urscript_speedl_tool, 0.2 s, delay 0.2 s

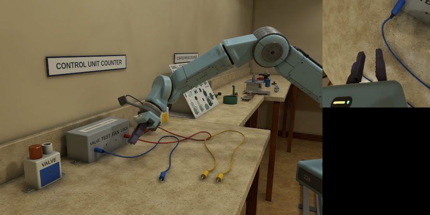R -89 261 772, -53 72 -44, -35 29 89, 25. Camera 336, 0 21 98, 100 0 0

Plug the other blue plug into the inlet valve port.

speedl(in_tool([-0.048, -0.050, -0.012, 0.30, -0.08, -0.61]), a=5)
rq_move(168)
